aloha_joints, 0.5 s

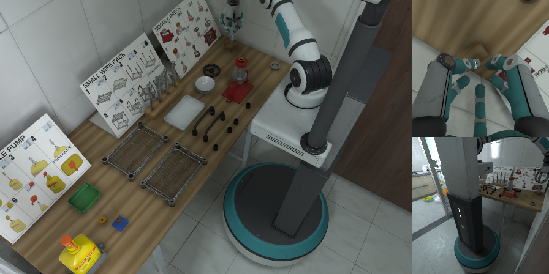R joints 37 67 54 0 60 -21, 623 -431 909, 0 0 -100, 96 -29 0, 39, tips 0 -28 146, 26 -8 146, 16 22 146, -16 22 146, -26 -8 146. Torso joints 761. Base. Camera -117 936 2093, 32 -48 -82, -83 -56 1
[0.654, 1.162, 0.939, 0.001, 1.041, -0.362, 0.25, 0.000, -0.028, 0.146, 0.026, -0.008, 0.146, 0.016, 0.022, 0.146, -0.016, 0.022, 0.146, -0.026, -0.008, 0.146, 0.761, 0.000, 0.000, 0.000]

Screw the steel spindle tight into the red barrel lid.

[0.670, 1.256, 0.840, 0.001, 1.045, -0.378, 0.26, 0.000, -0.028, 0.146, 0.028, -0.009, 0.146, 0.017, 0.024, 0.147, -0.017, 0.023, 0.147, -0.028, -0.009, 0.147, 0.761, 0.000, 0.000, 0.000]
